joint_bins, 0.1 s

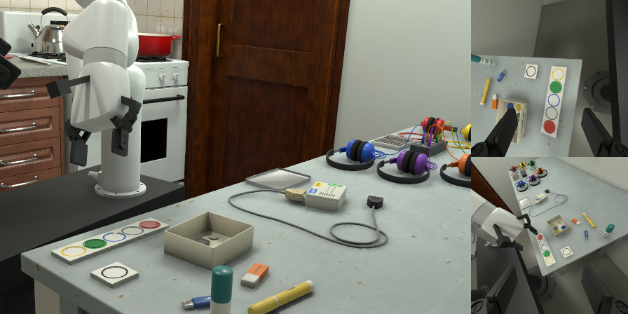R joints 9 -58 -11 153 41 66 -62, 337 -200 1110, 30 73 -61, 83 -52 -21, 89. L joints 31 -30 27 159 35 17 -66, 307 0 948, 33 -44 -84, -93 -2 -35, 89. Camera 930 -639 1187, -47 84 -26, 86 50 6

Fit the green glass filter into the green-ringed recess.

done
